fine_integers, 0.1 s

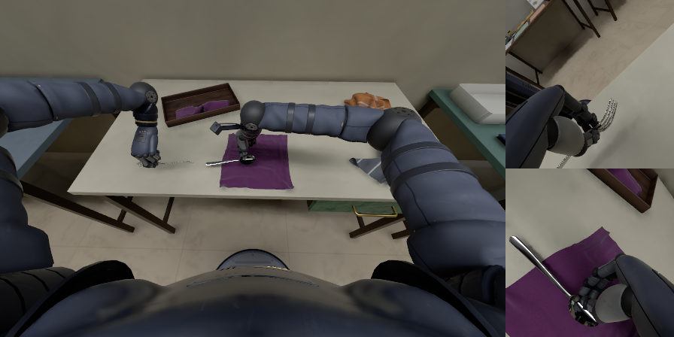R 505 31 892, -29 -5 -95, 91 29 -30, 0, tips 15 43 123, 24 54 125, 6 54 125, -10 43 56, -22 41 51. L 470 357 905, 0 0 -100, 98 -19 0, 0, tips 15 -39 124, 23 -51 125, 5 -53 125, -10 -43 56, -22 -42 51. Base. Head 0 57. Camera 120 0 1402, 54 0 -84, 0 -100 0
50459,3140,89237,-17322,-23428,3196,0,1507,4285,12300,2363,5434,12458,645,5445,12459,-990,4328,5585,-2162,4136,5112,47032,35671,90496,-24271,-19924,-38,0,1450,-3906,12384,2278,-5063,12524,547,-5305,12499,-999,-4306,5592,-2198,-4195,5064,0,0,0,-4,10006

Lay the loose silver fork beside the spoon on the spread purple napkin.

50691,944,89159,-17634,-22456,3904,0,1686,5587,11779,2196,4840,12263,546,4813,12179,-1003,4357,5561,-2094,4049,5193,47202,34646,90475,-24430,-19793,20,0,1719,-5710,11681,2042,-3996,12051,505,-4458,12080,-1010,-4330,5587,-2160,-4197,5054,0,0,0,-1,10004
